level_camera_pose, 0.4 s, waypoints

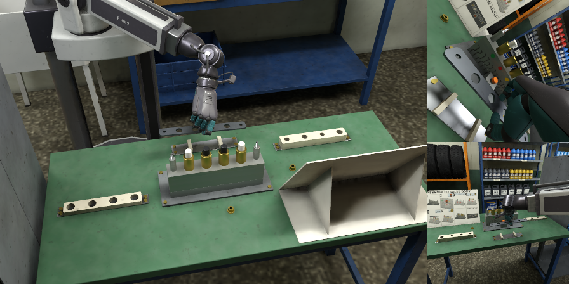R -49 922 1055, -35 93 -8, 19 -1 -98, 8, tips 17 26 104, 18 67 105, 7 32 71, -8 28 66, -17 31 57. Base. Camera 1014, -1 68 74, 100 1 0
R488730514465593492519499402008t500500500i500500500m500500500r500500500l500500500 B500500500

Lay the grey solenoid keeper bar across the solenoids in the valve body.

R492713490464593492519499402000t501513494i502488494m500501499r500501498l500500501
